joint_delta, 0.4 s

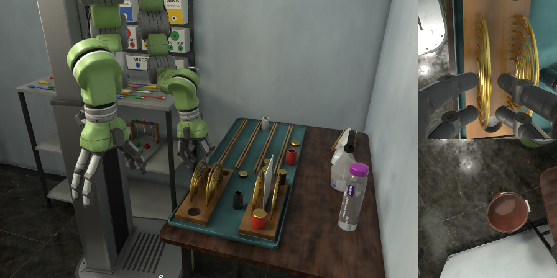R joints 70 -32 85 61 116 152 -15, 202 -536 275, 0 0 -100, 48 88 0, 126, tips 18 -74 147, 18 74 147, -18 74 147, -18 -74 147. L joints -62 9 12 82 131 121 9, 322 -186 129, 15 -3 -99, 97 -17 16, 17, tips 18 17 146, 18 -16 147, -18 -16 147, -18 16 147. Torso joints 778. Base. Camera 511 -1138 698, -14 88 -45, 99 16 -1

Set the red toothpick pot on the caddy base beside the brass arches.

R500500500500500500500500i500500500m500500500 L541485542520462576409521t500510500i500489500m500489500r500511500 B500500500
